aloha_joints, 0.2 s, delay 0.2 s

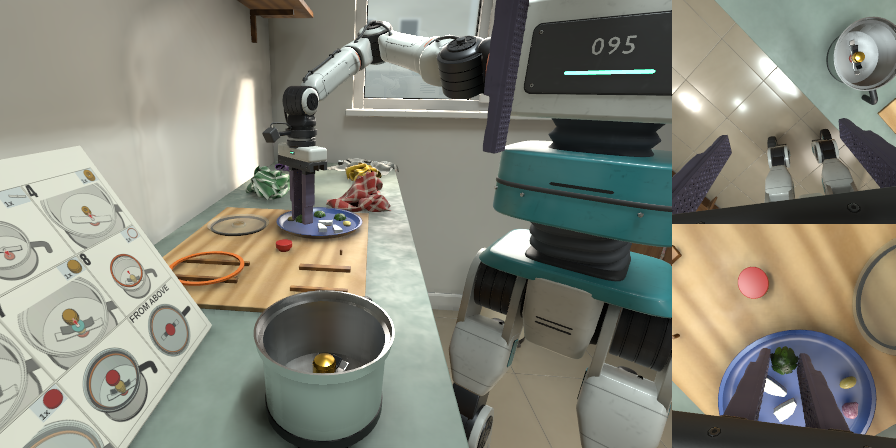R joints 56 118 -83 122 91 -63 14, 214 -524 58, 0 0 -100, -16 -99 0, 33. L joints 109 16 -84 80 -74 104 -112, 465 45 302, 0 0 -100, 0 -100 0, 128. Torso joints 377. Base. Camera 786 82 334, -71 -62 -33, -66 75 1
[1.902, 0.272, -1.463, 1.397, -1.283, 1.813, -1.963, 1.00, 0.983, 2.053, -1.443, 2.122, 1.588, -1.092, 0.242, 0.25, 0.377, 0.000, 0.000, 0.000]

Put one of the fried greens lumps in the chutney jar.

[1.902, 0.272, -1.463, 1.397, -1.283, 1.813, -1.964, 1.00, 0.982, 1.769, -1.207, 2.215, 1.532, -1.331, 0.705, 0.24, 0.377, 0.000, 0.000, 0.001]
